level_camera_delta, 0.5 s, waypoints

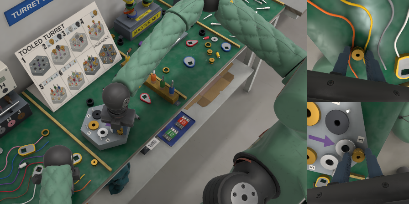R -102 1117 665, 0 100 -1, 98 0 -18, 29. L -267 1179 475, 0 100 0, -15 0 99, 30. Base. Camera 1198, 1 82 58, 100 -2 0

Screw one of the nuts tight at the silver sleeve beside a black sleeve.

R500500500500373501500 L500500500 B500500500
